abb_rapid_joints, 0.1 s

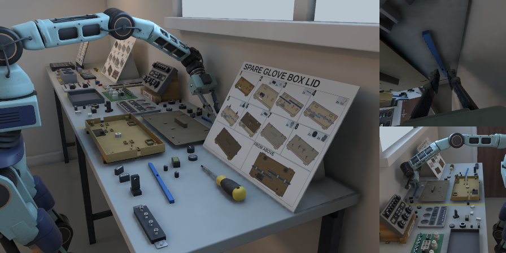R joints -7 77 11 43 -57 77 -60, 709 -67 35, 5 -70 -71, 100 5 1, 22. Torso joints 418. Base. Camera 87 -1110 422, 41 85 -33, 90 -44 -1
MoveAbsJ [-6.7,77.2,11.3,43.4,-57.5,76.8,-59.8], vmax, fine, tool0;
g_MoveTo 22.1;
Set_torso [417.5];
Set_base [0.0,0.0,0.0];

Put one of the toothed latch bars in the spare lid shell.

MoveAbsJ [-6.3,77.6,11.1,43.5,-57.6,76.1,-59.8], vmax, fine, tool0;
